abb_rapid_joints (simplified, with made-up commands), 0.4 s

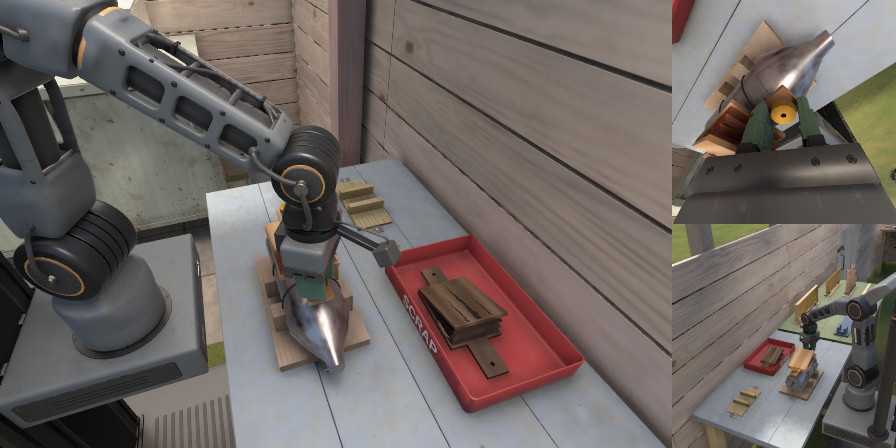R joints 25 1 122 0 56 -171, 374 -144 162, 1 0 -100, -55 -84 0, 32. Torso joints 429. Camera 290 -488 564, 24 73 -64, 95 -32 -1
MoveAbsJ [24.7,1.2,122.2,0.2,56.3,-171.4], v10, fine, tool0;
g_MoveTo 32.4;
Set_torso [428.9];

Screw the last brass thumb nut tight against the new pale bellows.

g_MoveTo 2.2;
